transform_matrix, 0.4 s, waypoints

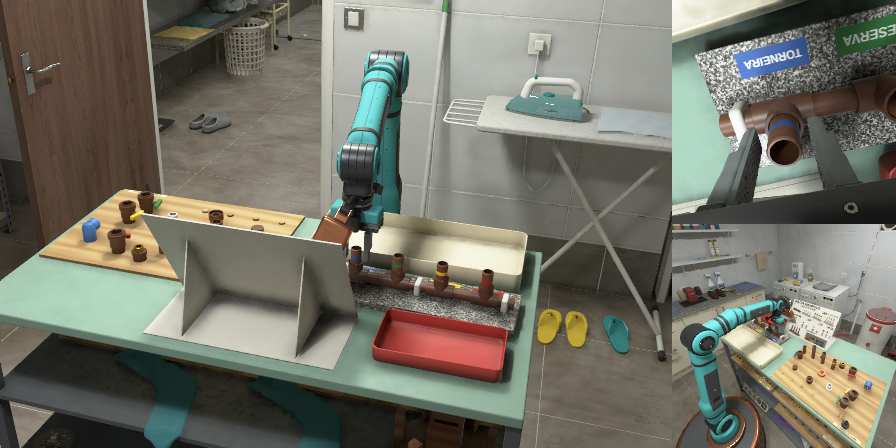R 581 399 955, 0 0 -100, -47 88 0, 40. Base. Camera 1664 1472 1811, -61 -65 -46, -73 68 2
matrix: -0.884 -0.468 0.001 0.581 -0.468 0.884 0.001 0.399 -0.001 0.000 -1.000 0.955; gripper: 0.040
base: 0.000 0.000 0.000

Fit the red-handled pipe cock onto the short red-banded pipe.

matrix: -0.886 -0.464 0.001 0.588 -0.464 0.886 0.000 0.387 -0.001 0.000 -1.000 1.018
base: 0.000 0.000 -0.001
